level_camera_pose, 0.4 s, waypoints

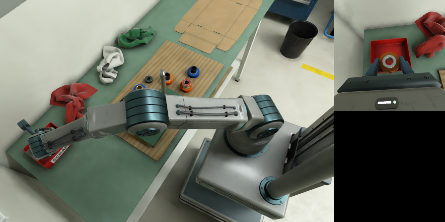R -507 776 309, -50 80 33, 56 1 83, 56. Base. Camera 1693, -5 87 49, 100 6 0
R373694327450580533556501583056 B500500500

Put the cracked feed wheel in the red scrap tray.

R371696329450580533556501583046
